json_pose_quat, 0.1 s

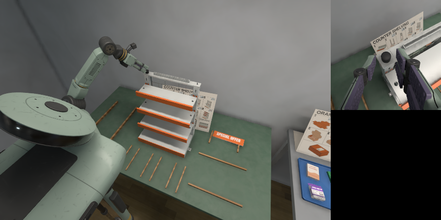R 736 69 1273, 61 -33 -72, -49 -87 -1, 36. Base. Camera -10 -444 1796, 64 32 -70, 42 -91 -2
{"arm": {"position": [0.736, 0.069, 1.273], "rotation": [0.089, 0.898, -0.234, 0.360], "gripper": 0.036}, "base": [0.000, 0.000, 0.000]}

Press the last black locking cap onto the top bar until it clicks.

{}
